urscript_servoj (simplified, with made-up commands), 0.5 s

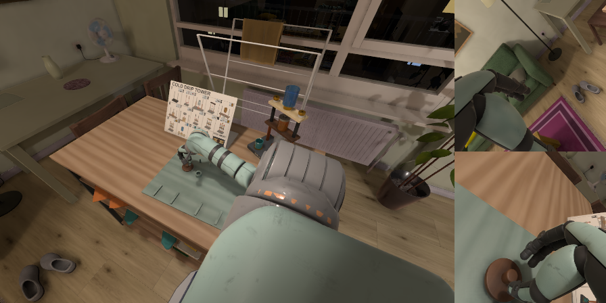R joints 6 30 12 83 45 -69 23, 448 -484 59, 0 0 -100, 96 -26 0, 28, tips 13 19 105, 20 60 105, 5 60 105. L joints 81 86 -47 106 118 -103 73, 461 319 527, 0 0 -100, -100 0 0, 81, tips 13 10 103, 18 -89 104, 3 -90 105. Torso joints 424. Base. Head -63 46. Camera 31 -72 698, 31 -62 -72, -89 -46 0
right: servoj([0.1073, 0.5292, 0.2114, 1.4491, 0.7835, -1.1984, 0.3929])
right: rq_move(166)
right: set_thumb([0.013, 0.019, 0.105])
right: set_index([0.020, 0.060, 0.105])
right: set_middle([0.005, 0.060, 0.105])
left: servoj([1.4168, 1.5035, -0.8135, 1.8522, 2.0671, -1.7978, 1.2787])
left: rq_move(0)
left: set_thumb([0.013, 0.010, 0.103])
left: set_index([0.018, -0.089, 0.104])
left: set_middle([0.003, -0.090, 0.105])
set_torso([0.424])
set_base([0.000, 0.000, 0.0000])
set_head([-1.0976, 0.7997])

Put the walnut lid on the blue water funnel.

right: servoj([0.1116, 0.5142, 0.1918, 1.3715, 0.7505, -1.1025, 0.3445])
right: rq_move(165)
right: set_index([0.020, 0.059, 0.105])
set_base([0.000, 0.000, 0.0001])
set_head([-1.0959, 0.7994])
